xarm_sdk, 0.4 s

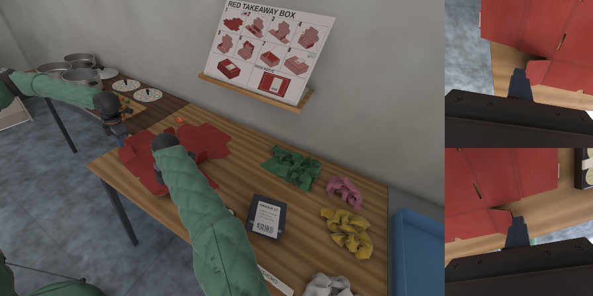R 647 -175 854, 0 -1 -100, 0 -100 1, 0. L 646 181 853, 1 1 -100, 0 -100 -1, 0. Base. Camera 394 -571 1475, 60 45 -66, 66 -75 8
right.set_servo_cartesian([646.5, -174.5, 853.9, 179.2, 0.1, -0.1])
right.set_gripper_position(0)
left.set_servo_cartesian([646.3, 180.6, 852.6, -179.4, -0.3, 0.0])
left.set_gripper_position(0)
base.move(0.0, 0.0, 0.0)

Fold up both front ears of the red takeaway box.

right.set_servo_cartesian([647.0, -186.7, 840.0, 187.3, 0.0, -0.2])
right.set_gripper_position(2)
left.set_servo_cartesian([647.6, 192.1, 839.4, -187.8, -0.2, 0.0])
base.move(-0.1, 0.0, 0.0)
